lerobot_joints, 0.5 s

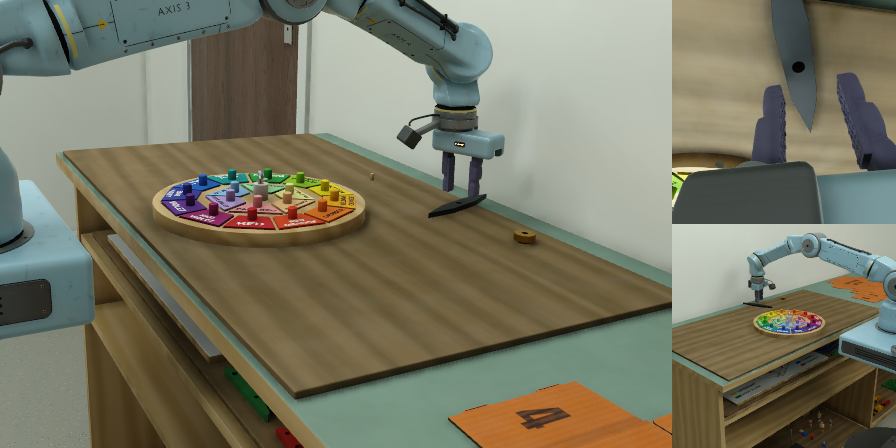R joints -3 71 4 44 -26 74 -32, 770 57 807, 3 -1 -100, 32 -95 2, 34. Torso joints 495. Base. Camera 3 -894 1126, 48 82 -31, 87 -50 4
{"j1.pos": -3.4, "j2.pos": 71.0, "j3.pos": 4.1, "j4.pos": 44.3, "j5.pos": -25.8, "j6.pos": 74.0, "j7.pos": -32.3, "grip.pos": 48, "t1.pos": 494.9, "forward.pos": 0.0, "left.pos": 0.0, "turn_left.pos": 0.0}

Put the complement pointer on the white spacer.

{"j1.pos": -3.7, "j2.pos": 73.6, "j3.pos": 4.0, "j4.pos": 41.5, "j5.pos": -25.8, "j6.pos": 74.2, "j7.pos": -32.3, "grip.pos": 44, "t1.pos": 494.9, "forward.pos": 0.0, "left.pos": 0.2, "turn_left.pos": 0.0}
